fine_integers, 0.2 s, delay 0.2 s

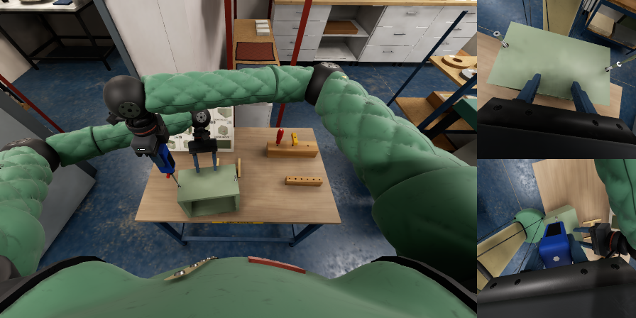R 461 235 410, 0 0 -100, 100 0 0, 42. L 538 135 215, -65 -9 -76, -14 99 0, 60. Base. Head 0 54. Camera 134 4 860, 58 0 -82, 0 -100 0
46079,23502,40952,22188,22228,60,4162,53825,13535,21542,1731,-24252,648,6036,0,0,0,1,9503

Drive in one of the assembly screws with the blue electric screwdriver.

46131,23512,40154,22245,22168,34,148,53519,13532,20420,1735,-24350,644,6036,-4,1,4,-1,9501
